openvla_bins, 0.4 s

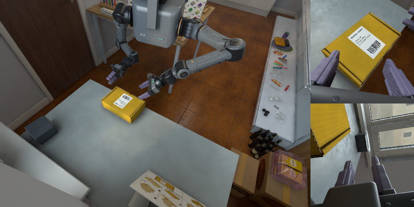R -319 -161 1130, -53 73 -43, -1 -51 -86, 34. L -84 -71 996, -80 38 46, -2 -79 61, 80. Base. Camera 1705, 6 -61 -79

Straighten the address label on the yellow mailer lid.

128 128 128 128 128 128 93 128 128 128 128 128 128 216 128 128 128
